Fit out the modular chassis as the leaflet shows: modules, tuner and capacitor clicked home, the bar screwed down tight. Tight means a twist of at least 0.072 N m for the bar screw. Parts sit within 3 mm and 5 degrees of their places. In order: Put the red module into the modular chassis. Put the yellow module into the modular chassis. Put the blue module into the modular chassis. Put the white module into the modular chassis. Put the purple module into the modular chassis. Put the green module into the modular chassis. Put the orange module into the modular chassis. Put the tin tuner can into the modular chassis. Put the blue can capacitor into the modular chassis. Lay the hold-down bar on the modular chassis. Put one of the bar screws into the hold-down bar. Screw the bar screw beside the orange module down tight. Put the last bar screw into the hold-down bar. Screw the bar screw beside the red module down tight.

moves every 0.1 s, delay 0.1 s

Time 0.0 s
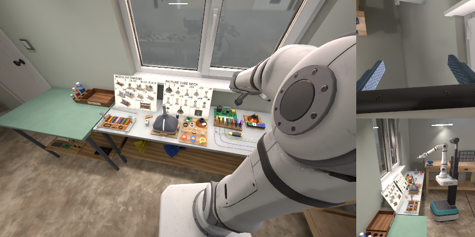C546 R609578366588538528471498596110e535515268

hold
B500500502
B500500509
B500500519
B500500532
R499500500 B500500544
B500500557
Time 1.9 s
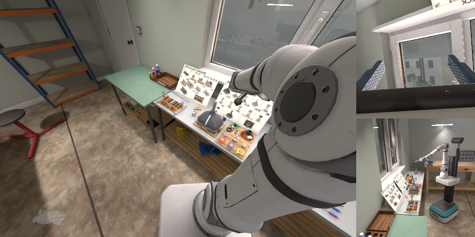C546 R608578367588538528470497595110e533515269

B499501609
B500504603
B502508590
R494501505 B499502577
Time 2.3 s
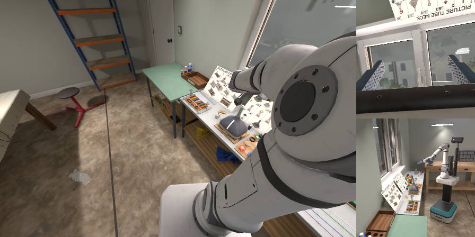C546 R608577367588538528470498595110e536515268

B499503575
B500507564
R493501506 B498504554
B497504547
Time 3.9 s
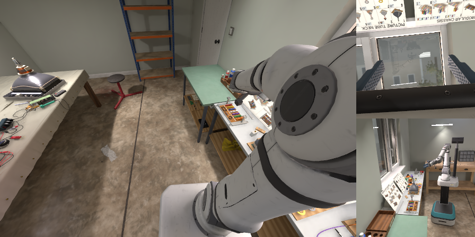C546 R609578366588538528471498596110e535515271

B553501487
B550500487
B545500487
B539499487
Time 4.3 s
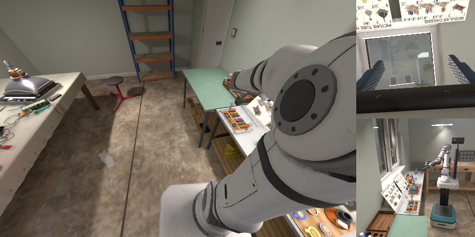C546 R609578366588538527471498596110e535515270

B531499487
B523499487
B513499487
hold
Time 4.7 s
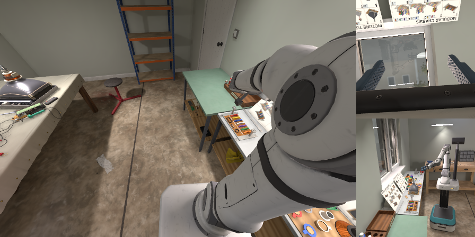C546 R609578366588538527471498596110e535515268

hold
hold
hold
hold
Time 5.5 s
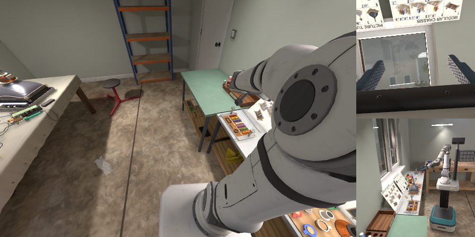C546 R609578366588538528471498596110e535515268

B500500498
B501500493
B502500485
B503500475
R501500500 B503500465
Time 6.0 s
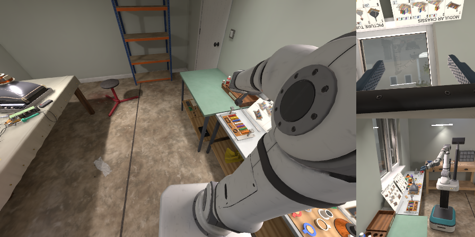C546 R609578366588538528471498596110e535515268

B504500453
B505499444
R501500500 B506499433
B506499423
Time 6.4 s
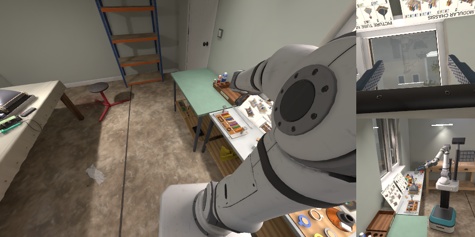C546 R609578366588538527471498596110e535515268

R500500499 B507499413
R501500499 B509498405
B509498398
B508498390
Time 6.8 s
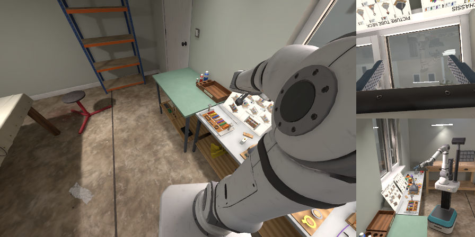C546 R609578366588538527471498596110e535515267

B509497384
R501501501500501500500 B510496380
B509497377
R499499498 B510495377
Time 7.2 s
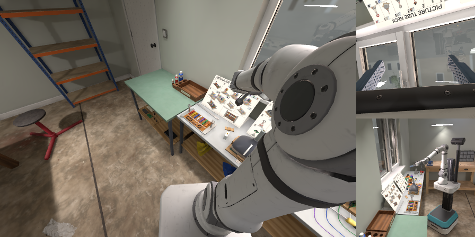C546 R609578366589538527472498596110e536515268

B511493378
B508495379
B506496381
B510489394
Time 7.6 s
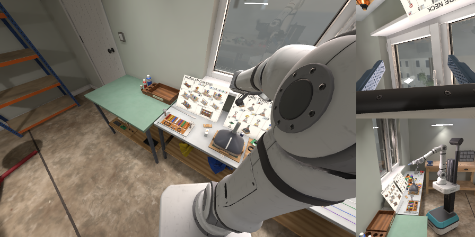C546 R610576366589537527472497596110e538515270

B510490405
R498500501 B507494410
B510489415
B509488425
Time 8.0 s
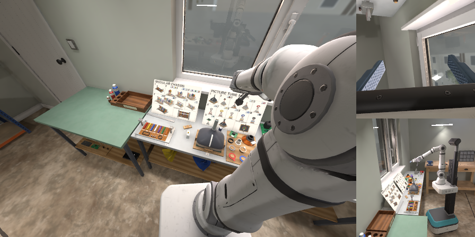C546 R609577366589538527472497596110e536515269

B505492431
B506489431
R502502503 B505486441
B501489446
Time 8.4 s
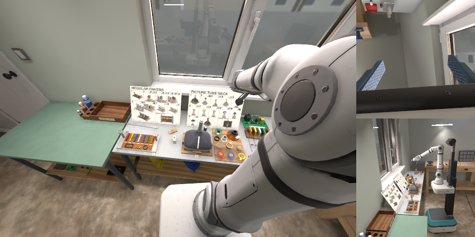C546 R609579365588539527472498596110e534516267

B501488447
R499499500500499500500 B502485456
B501486460
B500486467
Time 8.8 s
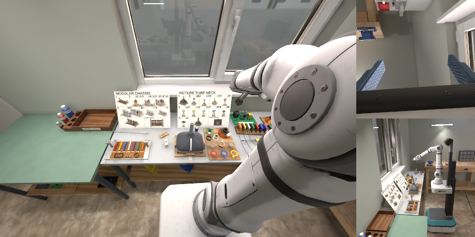C546 R609578366588538527471498596110e535515267

B500485477
R502502502
R498500500
hold
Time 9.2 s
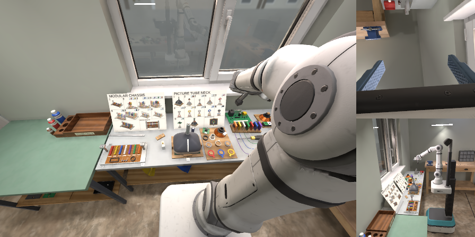C546 R609577366588538527471498596110e536515268

R500500500
hold
hold
hold
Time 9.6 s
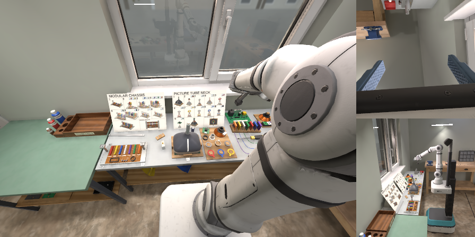C546 R609578366588538527471498596110e536515268

R504507503504504503460 B500500500
R508514507509509507460
R512522511514513510460
R513524512518516512460
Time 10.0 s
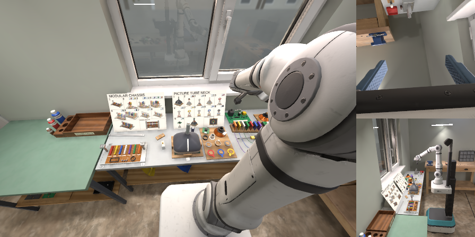C546 R611583368588542522482485597092e537516275

R512524511520518512460
R512523511520519512460
R511521510521520511460
R510519509521520510460
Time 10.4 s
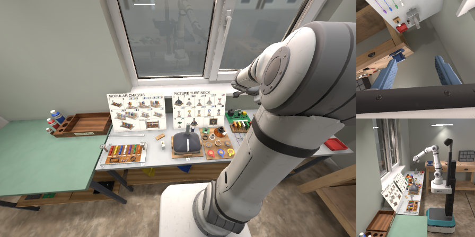C546 R616592373585552513513457589056e541517287

R509518508521520509465
R508517508521520509500
R508517508521521508500
R508516508520521508500
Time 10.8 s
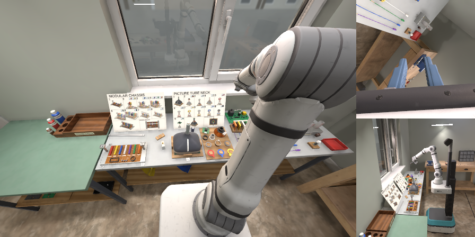C546 R620599376580559505543437565021e545520296

R508516508520521507500
R508515507520522507500
R507515507520522506500
R507515507520522506500
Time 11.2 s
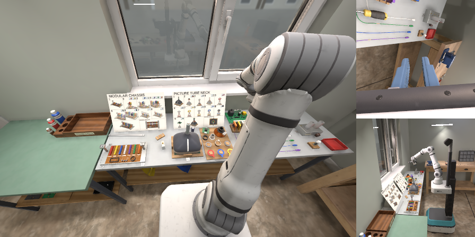C546 R623606379575567499564429528021e549523303

R507515507520522506500
R507514507519523506500
R506514507518523505500
R506514507518524505500
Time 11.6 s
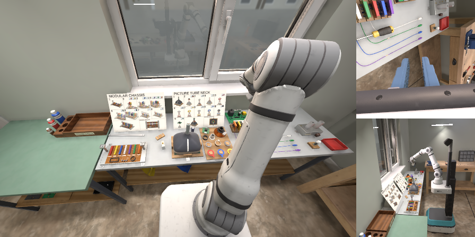C546 R625612382568573494572432486021e553526309

R507514507519524505500
R507514507518524505500
R506514507517524504500
R506514507517525504500
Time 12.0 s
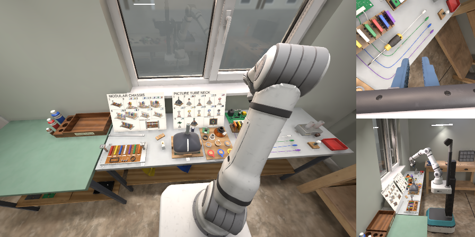C546 R628618385560579491564445446021e557530314

R506513507517525504500
R506513507517525504500
R506513508516526504500
R506514507515526504500
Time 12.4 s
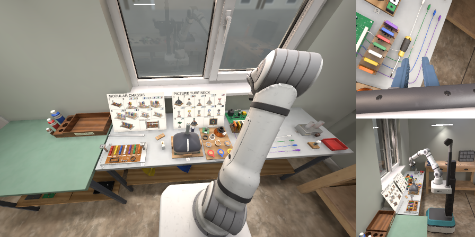C546 R631624388552585490541465416021e561533319

R507514507515526504500
R506514507515526504500
R506514508514526504500
R507514508514527504500
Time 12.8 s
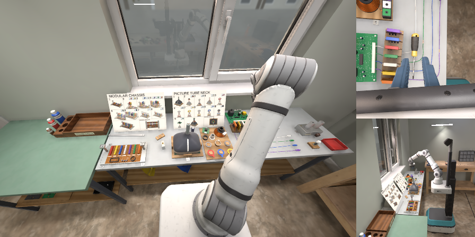C546 R633629391544589490507485401021e566538323

R507514508514527504500
R506514509513527504500
R506514509512527504500
R507515509512528504500
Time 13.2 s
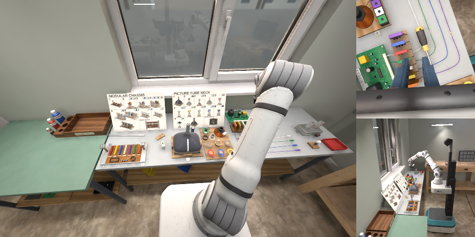C546 R636635395535593491469502405021e571543327

R508515508512528504500
R508517509511528504500
R508517510511528505500
R507518510510528505500
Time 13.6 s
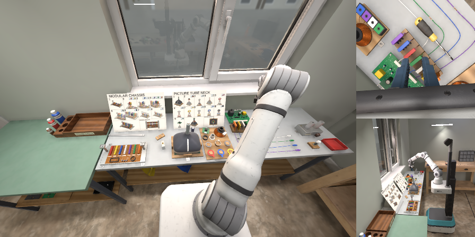C546 R639642398526596494434513426021e576549330

R507518509510528505500
R507518509509528505500
R507520509509529506500
R507523509508529506500
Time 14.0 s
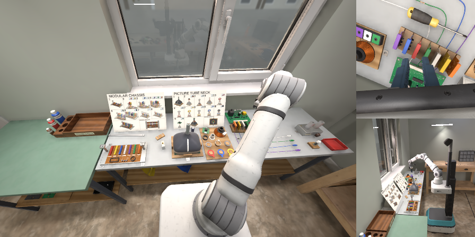C546 R642650402516599497409514461021e582556333

R506527508507528506500
R505528507506526507500
R503529505503520506500
R501527502501512504500
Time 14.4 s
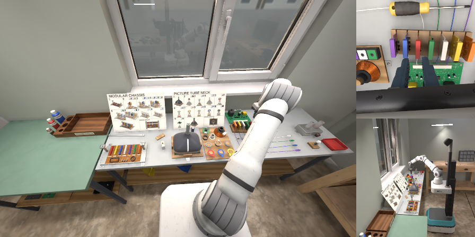C546 R644661405507600500400507497021e587565337

R499518500500505502500
hold
R500499500
hold
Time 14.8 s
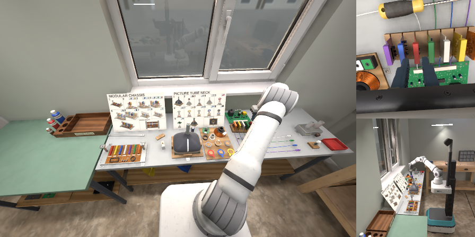C546 R644666405505600500400505501021e589568338

R500502500
R500512501498500500500
R500522502496499501500
R501528503
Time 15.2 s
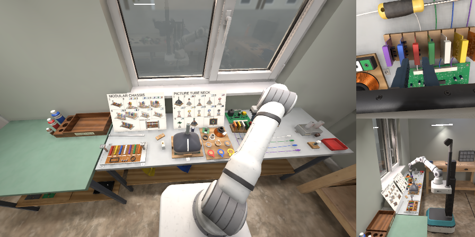C546 R644670406505600497400505501021e590572340

R501525502
R501518500
R501513500
R501507500
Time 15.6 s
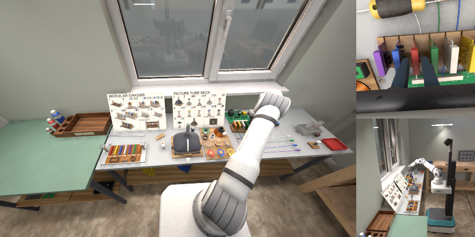C546 R644678406505600497400505500021e591577342

hold
hold
R500499500500500500479
hold
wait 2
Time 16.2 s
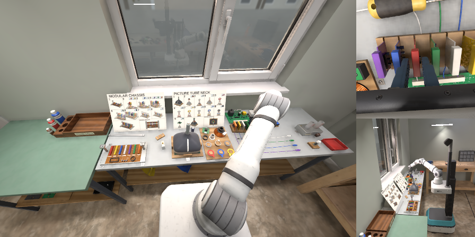C546 R644679406505600497400505500016e591578342

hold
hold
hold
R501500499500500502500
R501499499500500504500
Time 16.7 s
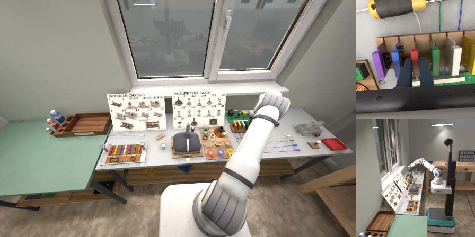C546 R644679406504600497400504500011e591578342

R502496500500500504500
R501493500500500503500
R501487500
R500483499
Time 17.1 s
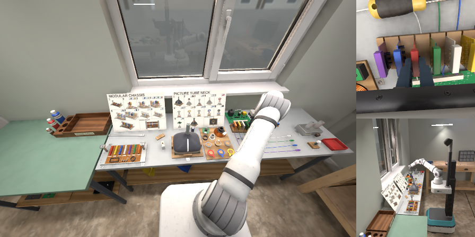C546 R645677406499600497400499500011e593579341

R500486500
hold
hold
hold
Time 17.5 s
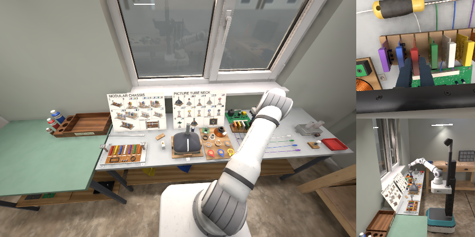C546 R645673406499600497400499500011e592577341

R500484499
R499468499
R492450498502496498500
R483444496506492496500
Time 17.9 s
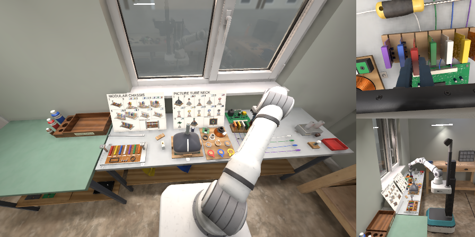C546 R644665406500600497400500500011e590570338

R471443494512489491500
R462449492517488487500
R454454491520486484500
R450457490521484483500
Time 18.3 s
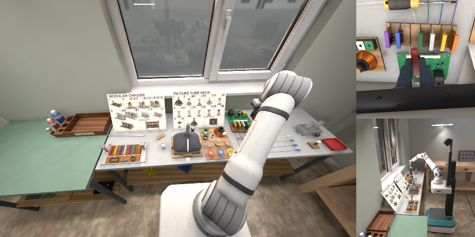C546 R632643404513598517402516486011e573541323

R447459488519483484500
R444461487515482486500
R442464486508482490500
R441466485501481493500
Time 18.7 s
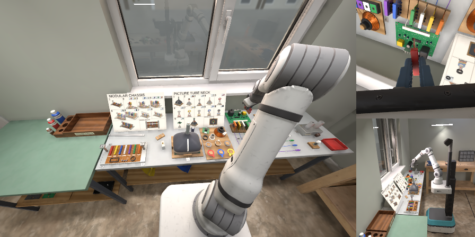C546 R610626399526586545414542470011e554523302

R439469484496480495500
R437471484495479496500
R436473484495479496500
R435474484495478496500
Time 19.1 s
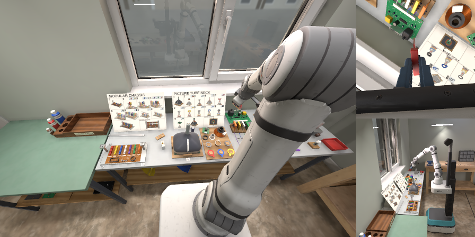C546 R585614392520585548430547446011e542517286

R434477484495477496500
R433480484496476496500
R432482485496475496500
R431484485496475497500
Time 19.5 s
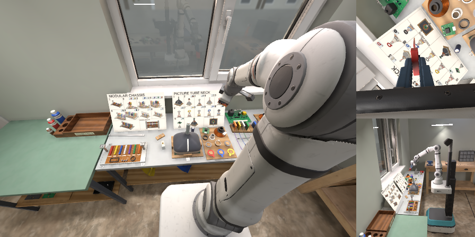C546 R558604386510587549455548425011e536515271

R430487485497475497500
R430490485498474497500
R429493484499474496500
R428496485499474497500
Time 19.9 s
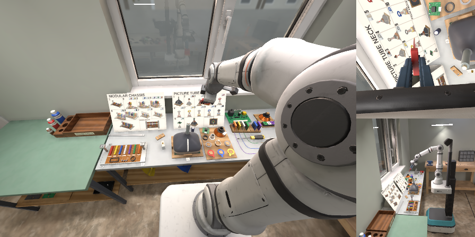C546 R530599379498588548487547413011e536515263

R428499486499474497500
R428502486499473497500
R428505486500473497500
R428507486501474498500
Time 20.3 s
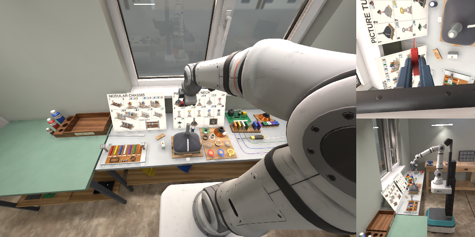C546 R501599373486588545522547414011e537515263

R428510487502475498500
R428513488503475497500
R429516488503475497500
R430519488503475498500
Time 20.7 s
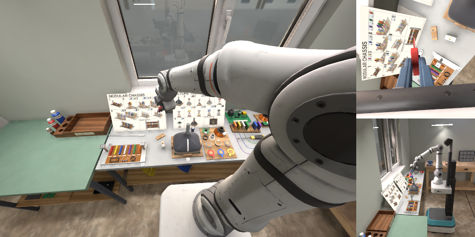C546 R473603367475587542552549430011e533515272

R431521488503476498500
R431524489504477498500
R432527489505478498500
R433529490505479498500
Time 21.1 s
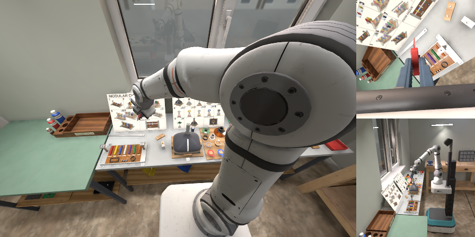C546 R445612362465586537573550453011e521517282

R435531490503480496500
R437533490501481493500
R439537489497481488500
R441539489493482482500
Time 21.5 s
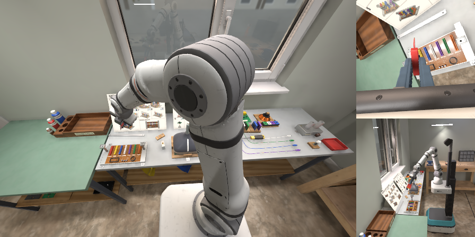C546 R420625358463588530587545477011e501525293

R443541489489483478500
R446541489488485476500
R449542489489486478500
R451541490491487482500
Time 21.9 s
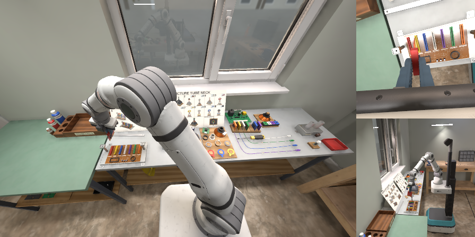C546 R397641353488599510599513495011e473546304

R463537493495491489500
R477529496498494496500
R490516498
R497506500500499500500
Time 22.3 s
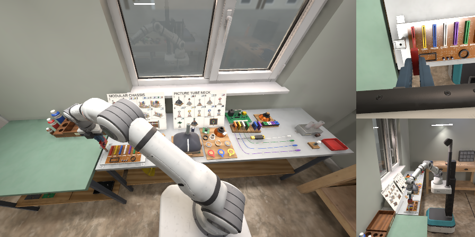C546 R384655350501600502600499507011e460563308

R499500500500500500500
hold
R501500500
R501507504
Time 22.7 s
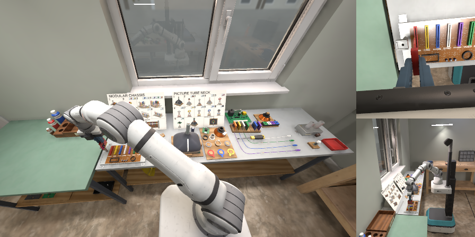C546 R383656350501600502600499507011e460563308

R502516507
R502525508
R501529505
R500527503
